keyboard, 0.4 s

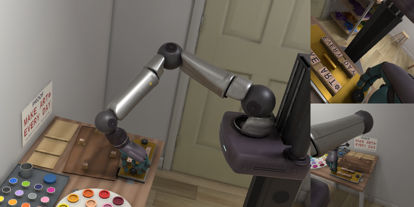R 59 970 1168, 0 100 0, 99 0 10, 32, tips 15 23 124, 24 71 126, 7 70 126, -10 41 62, -22 39 56. Base. Camera 1005, 7 51 86, 99 -14 0

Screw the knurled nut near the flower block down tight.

> r9 x1 index 0 -1 -1 ring 0 0 2 little 0 0 3
